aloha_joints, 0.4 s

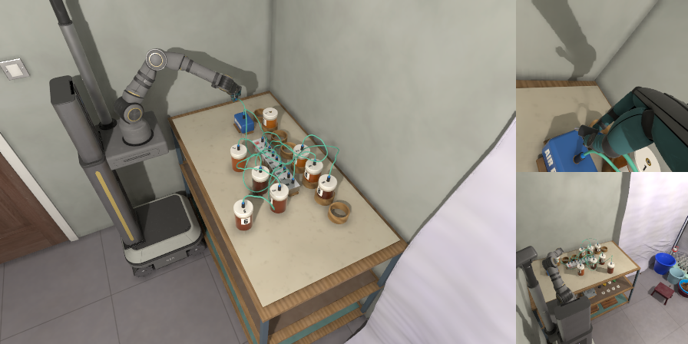R joints -18 39 -42 89 -102 -59 96, 584 4 202, 0 19 -98, 85 51 10, 2, tips 15 28 105, 13 48 107, 5 38 52. Torso joints 567. Base. Camera 58 -1353 1187, 30 61 -73, 90 -43 0
[-0.313, 0.674, -0.727, 1.553, -1.779, -1.030, 1.671, 0.03, 0.015, 0.028, 0.105, 0.013, 0.048, 0.107, 0.005, 0.038, 0.052, 0.567, 0.000, 0.000, 0.000]

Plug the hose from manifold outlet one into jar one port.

[-0.209, 0.866, -0.732, 1.150, -1.765, -0.945, 1.605, 0.00, 0.017, 0.056, 0.092, 0.019, 0.018, 0.092, 0.005, 0.038, 0.053, 0.567, 0.000, 0.000, 0.000]
